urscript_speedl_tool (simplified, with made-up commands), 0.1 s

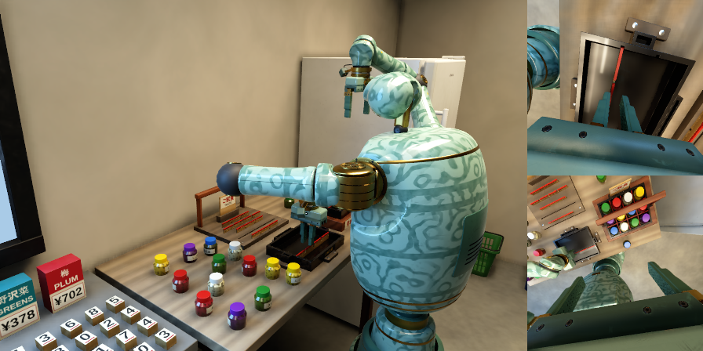R 330 190 1321, 0 100 0, 71 0 70, 110. L 152 589 1128, 0 100 0, -79 0 61, 18. Base. Camera 642, 0 31 95, 100 -1 0

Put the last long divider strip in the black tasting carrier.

right: speedl(in_tool([0.000, 0.000, 0.000, 0.00, 0.00, 0.00]), a=5)
right: rq_move(0)
left: speedl(in_tool([-0.002, 0.199, -0.046, 0.00, 0.00, 0.00]), a=5)
left: rq_move(194)
set_base([0.000, 0.000, 0.00])
